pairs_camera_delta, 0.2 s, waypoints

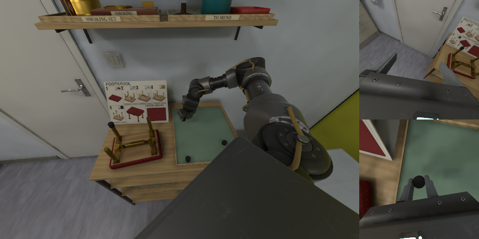R 29 -7 830, -17 44 88, 87 -36 35, 28. L -574 167 146, -39 -10 91, 90 -24 36, 110. Base. Head -41 46. Camera 1487, 0 -69 -72

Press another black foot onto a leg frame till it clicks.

R: position x=-40 y=-8 z=-36 rotation rx=-0.1 ry=+0.3 rz=+0.2 grip=-28 | L: position x=-1 y=+0 z=+0 | base forward=+0 left=+0 turn_left=+0.0 | head pan=+0.1 tilt=+0.0
